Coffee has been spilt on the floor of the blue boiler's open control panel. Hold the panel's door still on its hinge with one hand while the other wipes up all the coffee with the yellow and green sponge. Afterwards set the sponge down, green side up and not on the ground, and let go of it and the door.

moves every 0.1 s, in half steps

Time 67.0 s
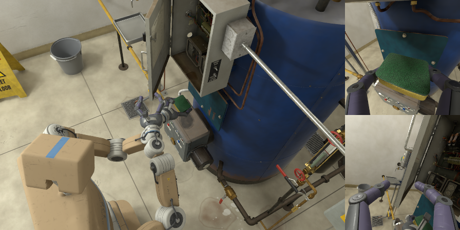C556 R481746439487493599596474510049t500467646i500533647e504779323 L519799469557538573579500438081t500553646i500455647e443810408

R500458498e498460498 L496458498e498458500
R498458498e498460498 L498456498e498456500
R498456496e498458498 L498454498e500454500
R498456496e498458498 L498456498e500454500
R498456498e498458498 L498456496e500456502
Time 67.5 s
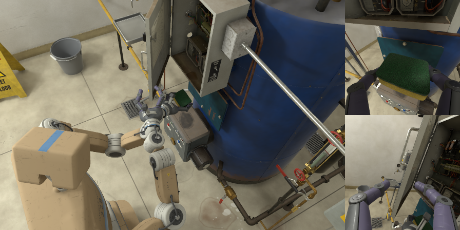C556 R482735439488493599596474510049t500467646i500533647e504768322 L519788469557538573579500438081t500553646i500455647e442798408

R498460498e498460500 L498458496e500458502
R498462498e498462498 L498460498500500500500e498460500
R500458498e498460498 L498458498e500456500
R498454496e498458500 L498454498e500454500
R498454496e498456500 L498452498e500454500
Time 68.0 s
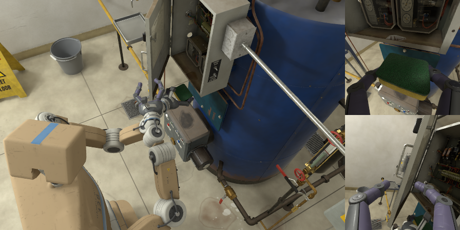C556 R482724439487493599596474510049t500467646i500533647e503756322 L519777469557539573579500438081t500553646i500455647e441787408

R498456498e498456500 L496454496e500456500
R498458498e498458500 L496458496e500458500
R498458498e498460500 L498460498e500458500
R498458496e498460500 L498458498e500458502
R498460496e500462498 L498458498e500458502
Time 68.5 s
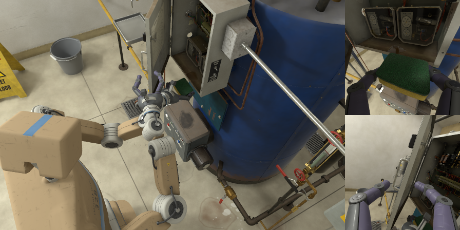C556 R482713439487493599596474510049t500467646i500533647e503745322 L519766469557539573579500438081t500553646i500455647e441776408

R500460498e500462498 L498460498e498458500
R500468498e498466498 L496468498e496462500
R498476496e500474498 L496474498e496472506
R498482496e500484500 L498480498e498482514
R498490498e500492500 Le500490516
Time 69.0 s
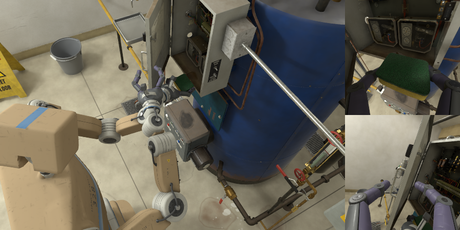C556 R482707439488493599596474510049t500467646i500533647e503737321 L519760469557539573579500438081t500553646i500455647e440768409

hold
hold
L496494496500500500500
hold
hold
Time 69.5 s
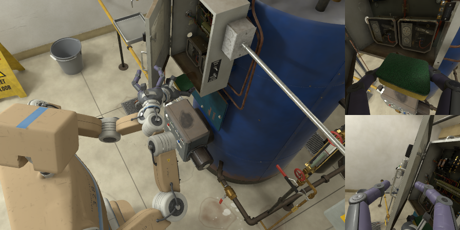C556 R482707440488493599596474510049t500467646i500533647e503737321 L519760469557539573579500438081t500553646i500455647e440768410

Re506486496
Re514472488
Re516464486
R498496500e512460490
R498498522e490480514
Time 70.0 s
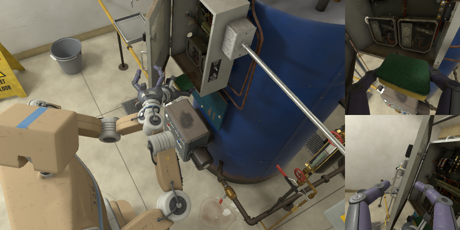C556 R482707440488493599596474510049t500467646i500533647e505729319 L519760469557539573579500438081t500553646i500455647e440768410

R496502548e468490538
R492502554
R492498544
R494496534
R494494528
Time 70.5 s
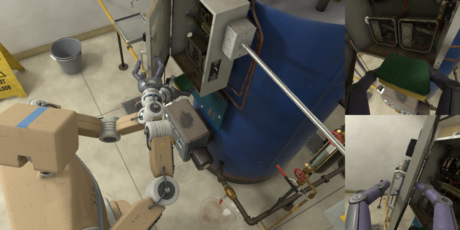C556 R481708454487493599596474511049t500467646i500533647e496726329 L519760469557539573579500438081t500553646i500455647e440768410

R496494516
R498496502
hold
hold
hold
